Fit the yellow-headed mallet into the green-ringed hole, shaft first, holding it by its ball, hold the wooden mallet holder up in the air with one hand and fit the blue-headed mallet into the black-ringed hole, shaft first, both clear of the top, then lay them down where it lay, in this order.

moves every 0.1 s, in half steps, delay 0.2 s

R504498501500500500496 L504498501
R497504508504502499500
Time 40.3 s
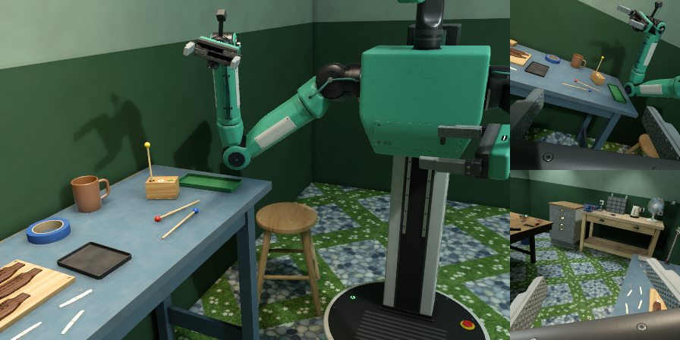C520 R468527537491507401405469507110e478613615 L574560445419508557555479581110e671614463

R488514517511504500491
R472530531517506500500
R459544543526510499493
R452554551533512497500
R448558556535514497491
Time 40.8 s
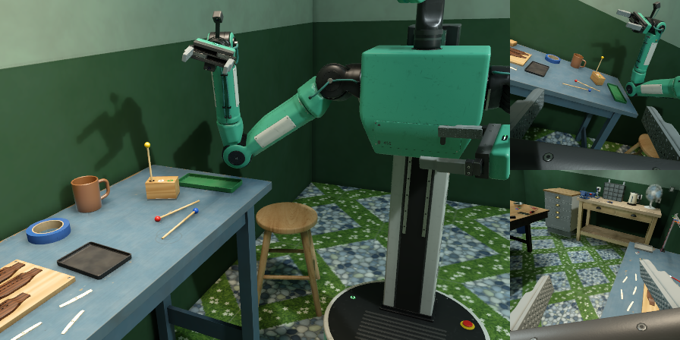C520 R465531541488514402405469507097e478613617 L574560445419508557555479581110e671614463

R446560557537514496500
R448558558537514496493
R447558560537514498500e510472569
R447558560537514498491e515466584
R446556562537514498500e513462577
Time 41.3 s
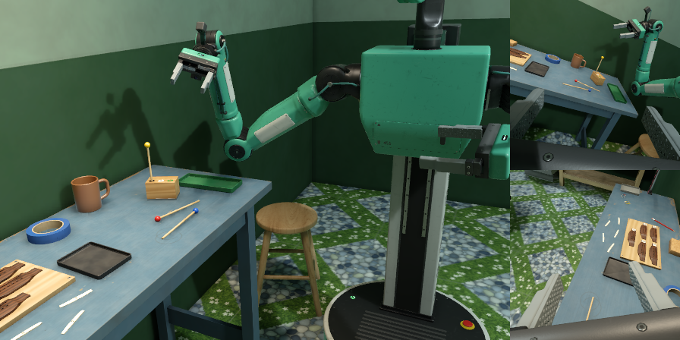C520 R448548557477547415405469509074e479610628 L574560445419508557555479581110e671614463

R448556562537514496493e514460569
R449556560537514496500e515456567
R449554560537514498491e512458555
R448554562537514498500e510458550
R448554562537514498493e508458543
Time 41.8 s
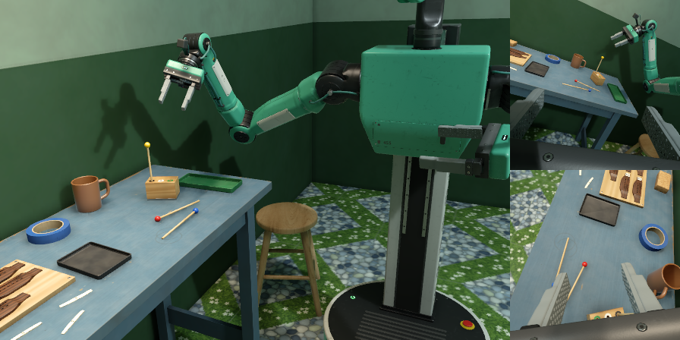C520 R433565573469573439406469510050e484601648 L574560445419508557555479581110e671614463

R451552561535514497500e505466529
R454548558532514499500
R463538546528510499500
R475524534520508498500
R486512521511506500500
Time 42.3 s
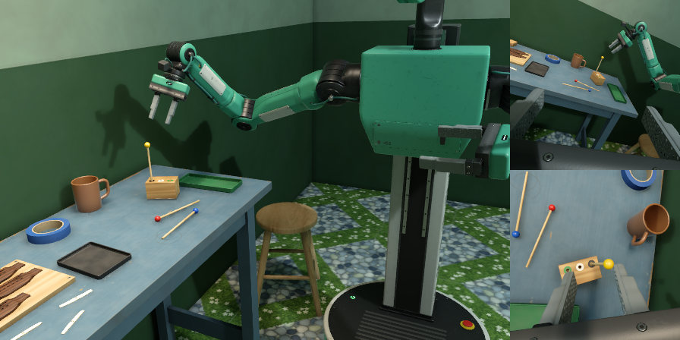C520 R419579588465588469406467512042e486592658 L574560446419508557555479581110e671614463

R497504508504502501497
R501500503502500501497
hold
hold
hold
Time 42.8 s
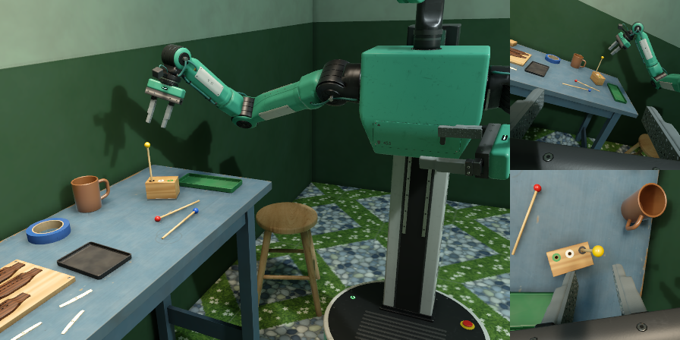C520 R416582592465591477406467512039e485590658 L574560446419508557555479581110e671614463

hold
R504496501
R506494502
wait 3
R497510497
R488526492500500500497
R477544486
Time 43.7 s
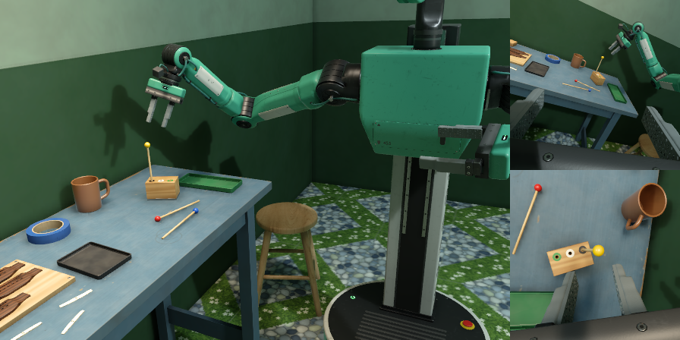C520 R416582592465591477406467512039e485590658 L574560445419508557555479581110e671614463

R474554484
R476554485499500502500
R483546488
R488534492
R493522495
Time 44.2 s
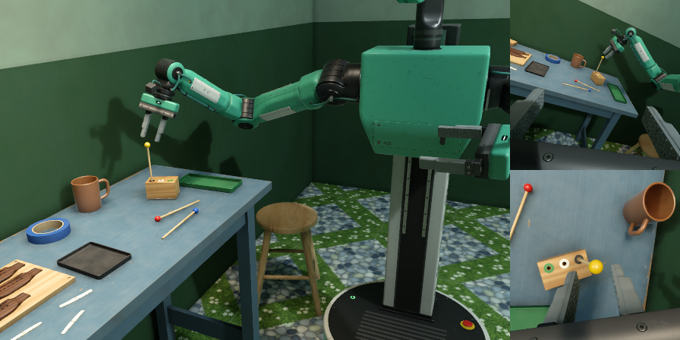C520 R410594588465591477406467512036e486591658 L574560445419508557555479581110e671614463

hold
hold
R502496501
R502498501500500500464
hold
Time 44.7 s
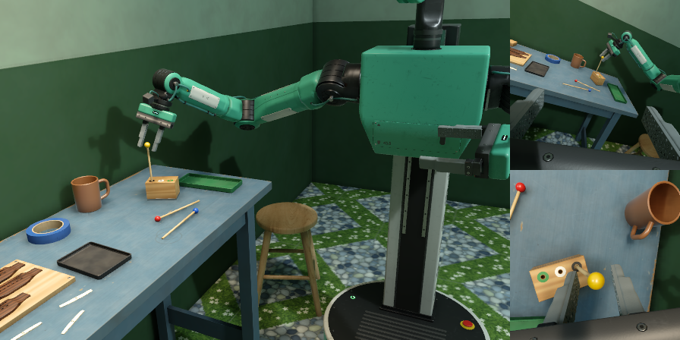C520 R408600587465591477406467512036e487592659 L574560445419508557555479581110e671614463

hold
hold
hold
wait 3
R502480501
R502462501
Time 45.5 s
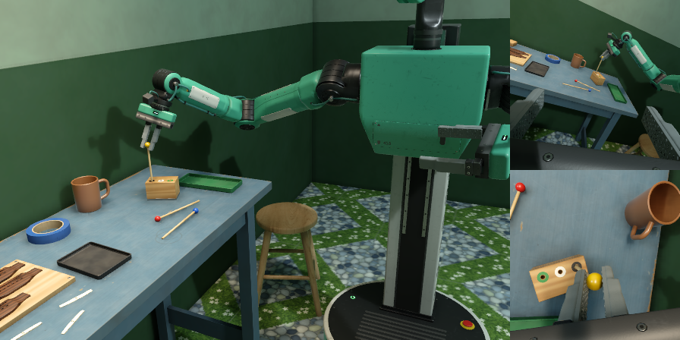C520 R408600587465591477406467512016e486592658 L574560445419508557555479581110e671614463

R504446499
R504442499
R508440501
R515446501
R534466499
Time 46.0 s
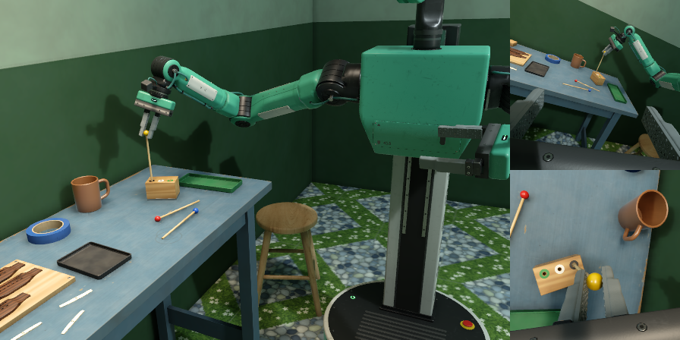C520 R408589586465591477406467512016e483588657 L574560445419508557555479581110e671614463

R552488497
R551498499
R539500499
R522500499
R509498499
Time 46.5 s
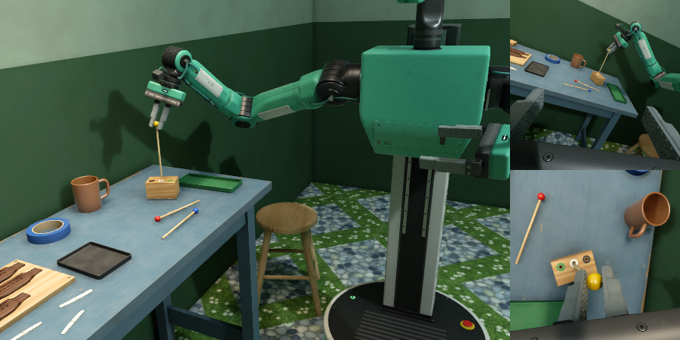C520 R418583586464590477407466512016e484589657 L574560446419508557555479581110e671614463

hold
hold
R510500501
R516504502501500498500e506498508
R518504502e507494511
R516502502499500497500e506490513
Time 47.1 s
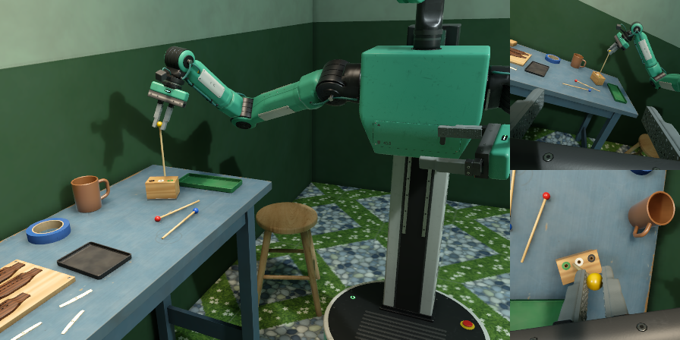C520 R419583586465591477406467512016e485590657 L574560445419508557555479581110e671614463

R510504501e505492510
R506508502e505494510
R502510501e506496508 L502498501
R502510501
R504510501
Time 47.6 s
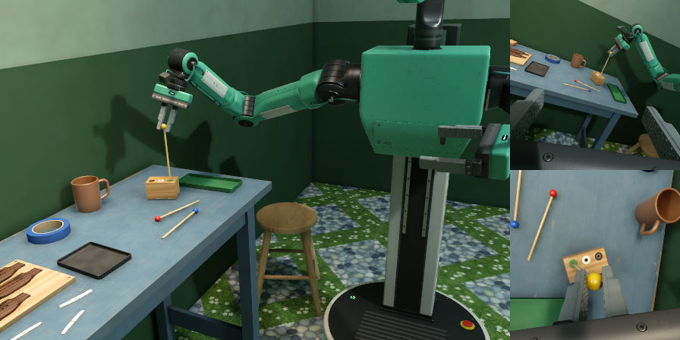C520 R423586586467591477406469512016e487589660 L574560445419508557555479581110e671614463

R504512501
hold
hold
hold
R502508501
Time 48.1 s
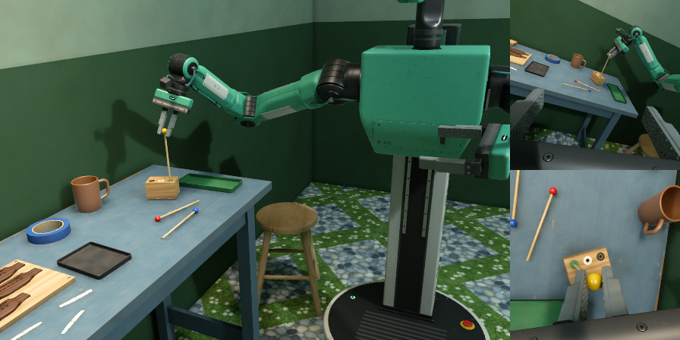C520 R423589586466591477406468512016e488590661 L574560445419508557555479581110e671614463

R502520501
R503528503
R503530503
R502528501
R504524501
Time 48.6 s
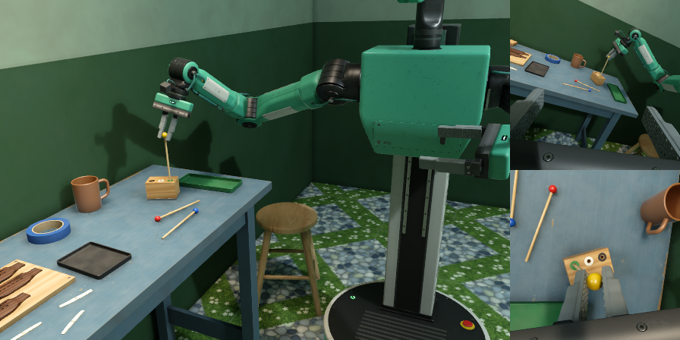C520 R423592586467591476406469512016e490591662 L574560445419508557555479581110e671614463

R504520501
R504514501
R502504501
hold
hold
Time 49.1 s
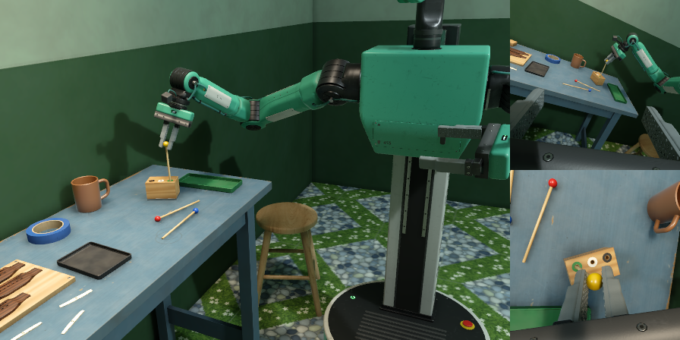C520 R423600586467591476406469512016e492594664 L574560445419508557555479581110e671614463

hold
R502498501500500500520
hold
hold
hold
hold
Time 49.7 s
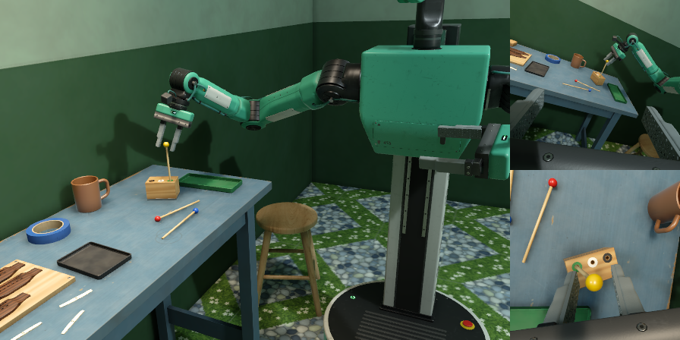C520 R422600586467591476406469512036e492594663 L574560445419508557555479581110e671614463

hold
R511480506
R520462505
R531448483499504497500
R541448455496508494500
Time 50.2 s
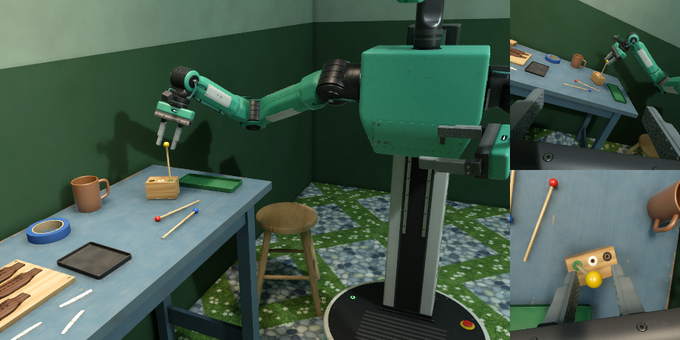C520 R423599586467591476406469512036e492594663 L573560445419508557555479581110e671614463

R544472429491512488500
R545506414491514484500
R543540415491516484500e474472484
R537566424489516483500
R534582434489516483500
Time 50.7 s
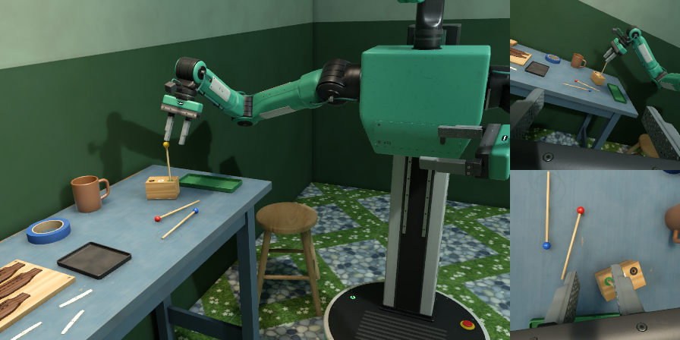C520 R434593570473593474405478523036e485588658 L574560445419508557555479581110e671614463

R530586439488514485500
R528586446490512486500
R525580454491512488500
R521560465493510491500
R514540477494506494500
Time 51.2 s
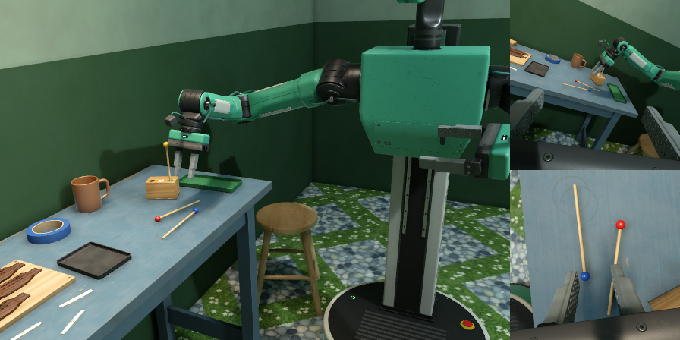C520 R441613555482594470407494536036e482586656 L574560445419508557555479581110e671614463

R508518490
hold
R502498501
hold
hold
hold
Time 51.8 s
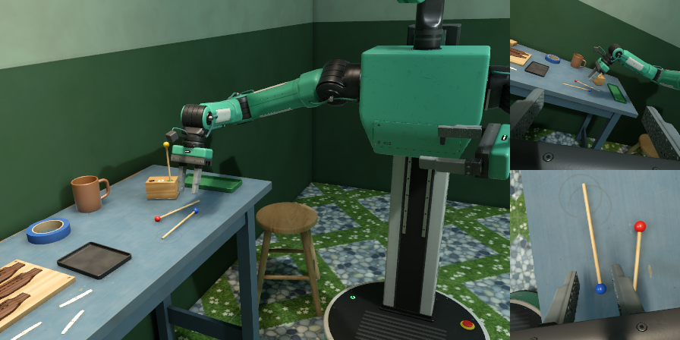C520 R444622549485593467409500541036e481586655 L574560445419508557555479581110e671614463

R501512496500500500497
R499530491500500500492e490486492
R495548483e486482491
R495558479e482480485
R494556481e479478480
R495548483
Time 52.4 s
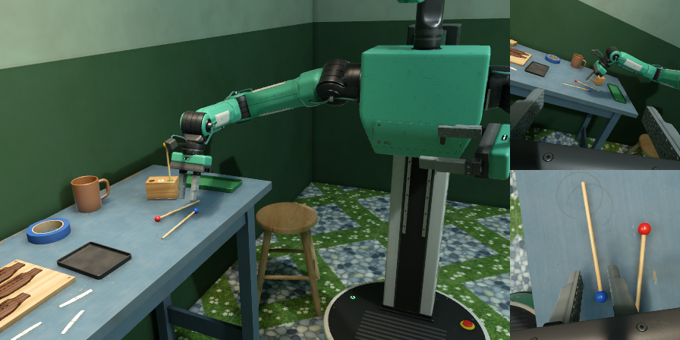C520 R443629547485593467409500541028e479584654 L574560445419508557555479581110e671614463

R496534488
R498522493
R501508498
R502500501
hold
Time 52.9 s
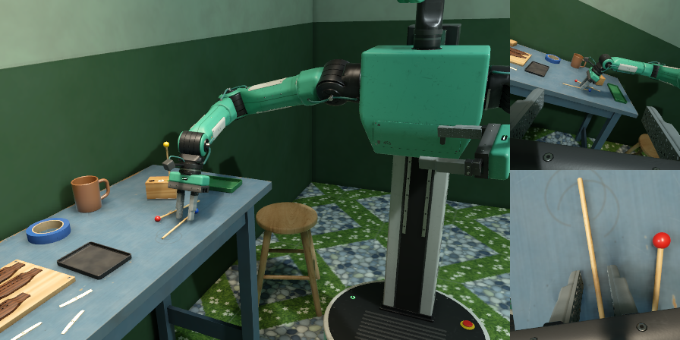C520 R442641542485593467409500541028e475580650 L574560445419508557555479581110e671614463

R502498501500500500472
hold
hold
hold
hold
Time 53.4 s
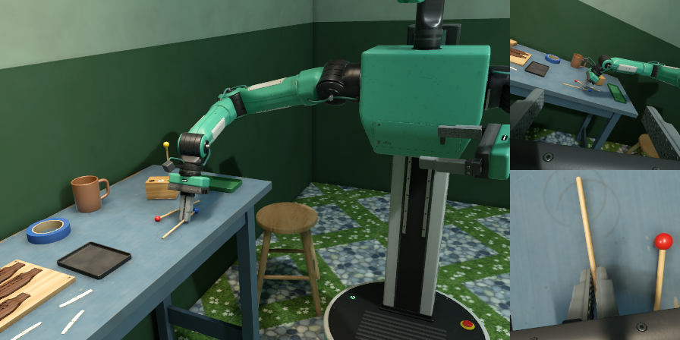C520 R441642542486593467409500541005e475579649 L574560445419508557555479581110e671614463

hold
R504480501 L495498515496498501496
R504462501 L484498533489498500489
R508440501499502497500 L472498556482496498500
R516426497499504496500 L463500570476494496493
R531420492500510489500 L457500580473492497500
R547422487500516483500 L456500584471492498493
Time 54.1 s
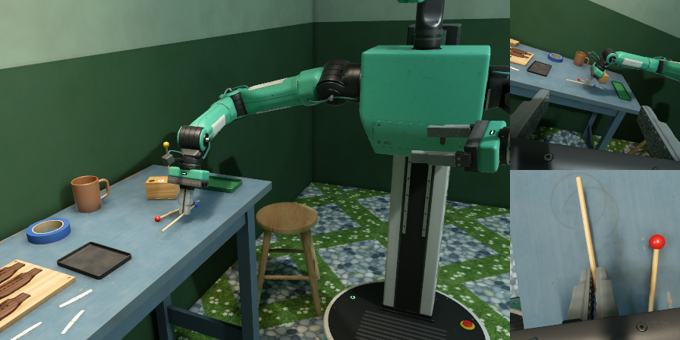C520 R442635542486593467409501541005e476580650 L570560452418513555553485583099e671615463

R559428483497520478500 L452498587471492498500e472494496
R566436481496522475500 L453498585472492496493e464488494
R569440480497522473500 L452498587472492496500e461482490
R569438480499522474500 L455496586470494496493e456476487
R568438482499524474500 L456498584472494496500
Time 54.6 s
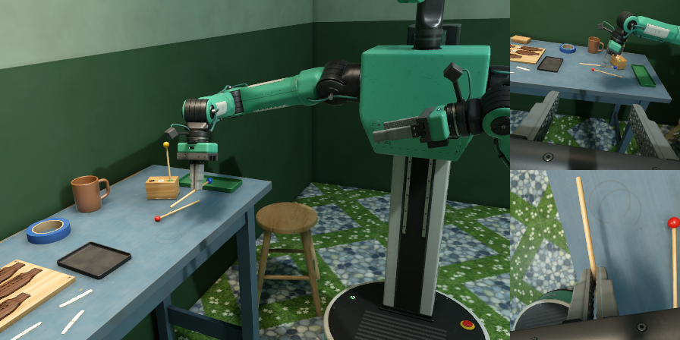C520 R454615539496594467417516554004e474578648 L557560474415528544547506588078e666613462

R569438480497524473500 L453498585471492498492
R569440480497522473500 L453498585471492498500
R569438480497522473500 L455496586472492496491
R569438480497524473500 L455496586472492496500e412458503
R569438480497524473500 L455496586472494496493e407456510
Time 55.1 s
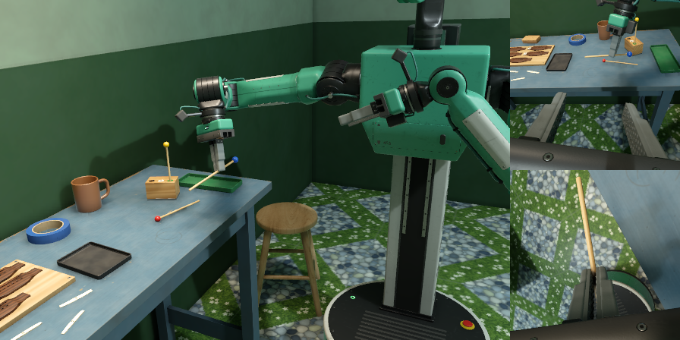C520 R470601534510593465435533569004e470571643 L545560495413540530542527587063e651605459

R569438480497522473500 L455496586470494496500e404450515
R567438479497522473500 L456496584471492498495
R562440480496522475500 L459496581473492497500
R557446482497520478500 L464496572475494498500
R543460487497514484500 L475496553482496498500
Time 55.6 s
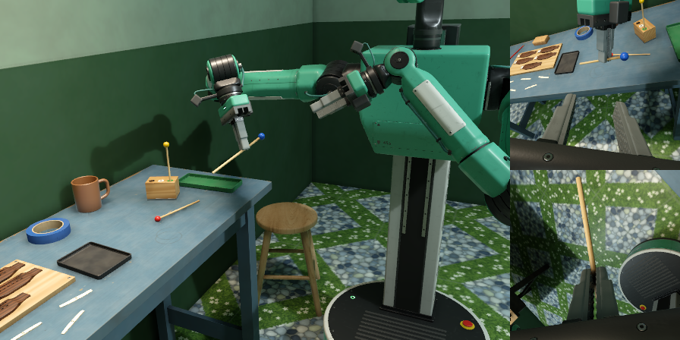C520 R488585528524588460461547580004e467561639 L531560518413548512538548579042e626592462

R531472492498508489500 L484496535488498498500
R517486495 L494496517494498500500
R507494498499502497500 L500498506497500501497
L503498503500500500497
hold
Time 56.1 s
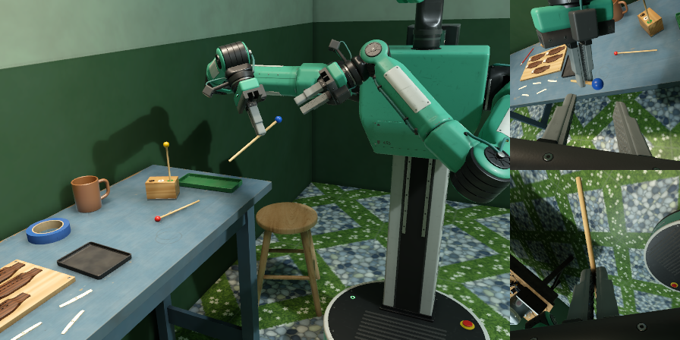C520 R500575525531583454481553583004e466554637 L523560532414551499535561571042e612582467

hold
hold
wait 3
L506498502
hold
hold
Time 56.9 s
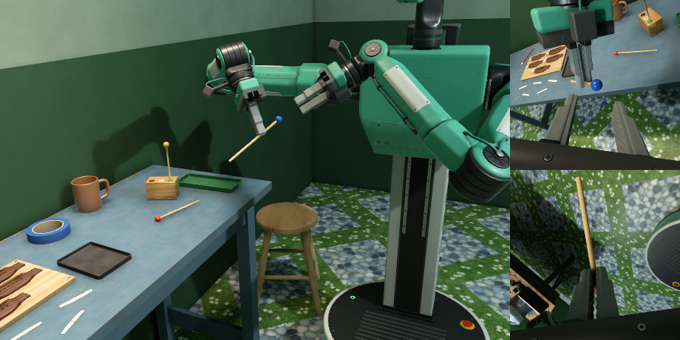C520 R500575525532583454481553583004e466555638 L523560532414551499535561571039e611582467

hold
L491504501
L478512501500500500497
L463522502
L454526503
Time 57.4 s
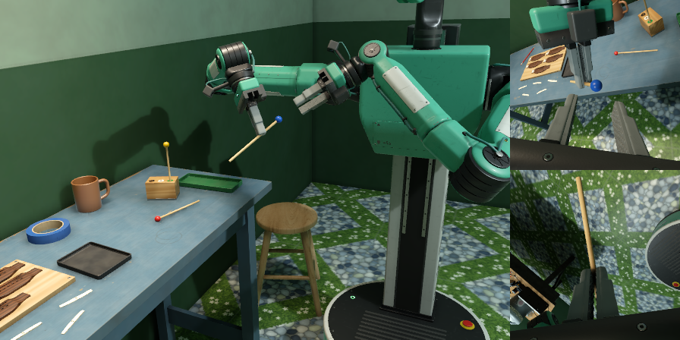C520 R500575525532583454481553583004e466555638 L522560532414551499535561571039e611582467

L454526503
L461522501
L475516500
L485510501e499494497
L494504500e499490497
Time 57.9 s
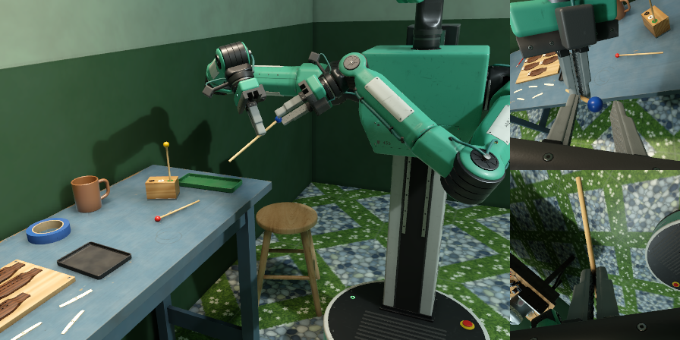C520 R500575525532583454481553583005e466555638 L510567533414551499535561571036e608584471

Le501496498
hold
L504498501500500500464
hold
hold
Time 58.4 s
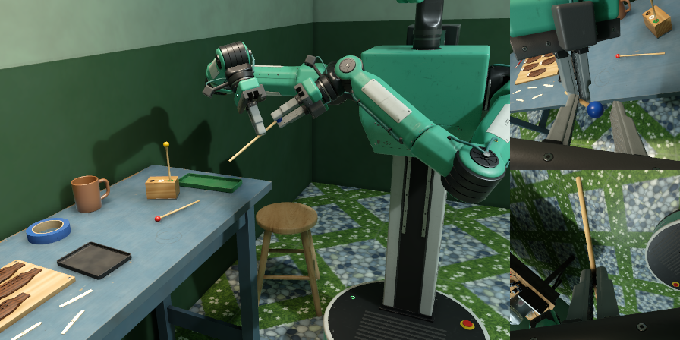C520 R500575525532583454481553583005e466555638 L508568533414551499535561571036e608583471

L502498501
hold
hold
R504498501499500502525
hold
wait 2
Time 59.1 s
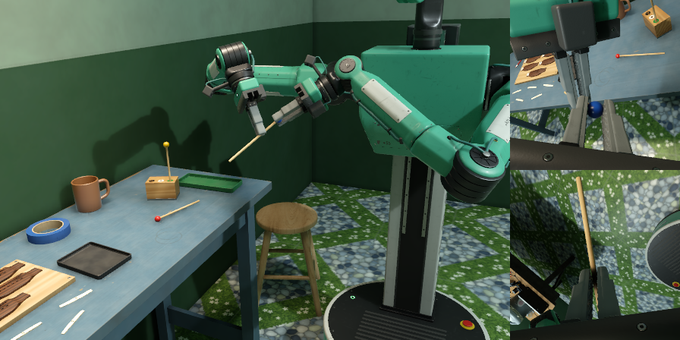C520 R500575525532583454481553583007e466555638 L508568533414551499535561571016e608583471

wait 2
R497484509
R491466520500500500503
R488452540499498502500
R485446560497494508510 L504496501
R490458581493490513500e517576517 L504492499505498498500
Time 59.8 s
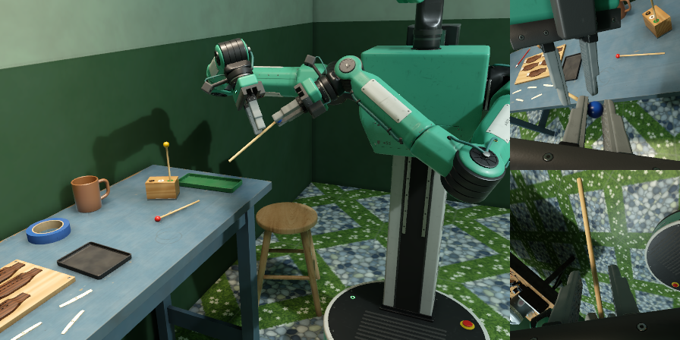C520 R498571526531583454481553583033e466557638 L508568533414551499535561571016e608583471

R498474597491486518509 L508486496511494493500
R500486602490484522500 L510476491515490486500e491466495
R499490604489482524511 L512468485521486482500e491444488
R489502598491482525500e540584518 L514464484524484481500e487452493
R474516593491480526506e552570539 L516462484524484479500e486464504
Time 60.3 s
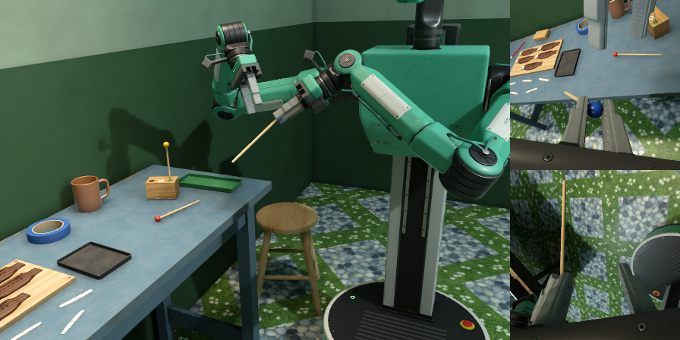C520 R496563545526583451469555577052e471580642 L509567532416554499535555576016e607580470

R458530583490480528500e565562555 L515462486524484479500e491448497
R446540574488480528507e574556562 L513462488526484480500e498440493
R437548565488480528500e580546567 L514460486526484480500e501432490
R431554556488480528507e585532570 L516460484527484478500e503438492
R430556549490482528500e584516570 L516460484524484479500e505434493
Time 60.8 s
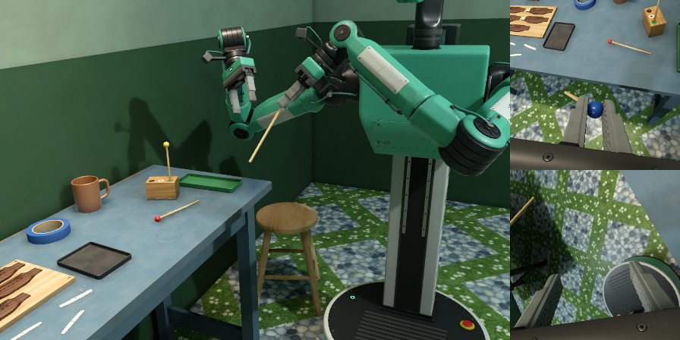C520 R488566569515582445444553564075e486599653 L512557527428569501531530590016e605566469

R428558547490482528506e580502567 L515462486524484479500e503444497
R427558544489482526500e572494561 L515462486526482480500e502452501
R425560539489482526505e555506536 L515460486527482478500e507448498
R424560535489484526500e537524509 L515460486524484479500e509444499
R425562533489484526503 L514460486524484479500e511442500
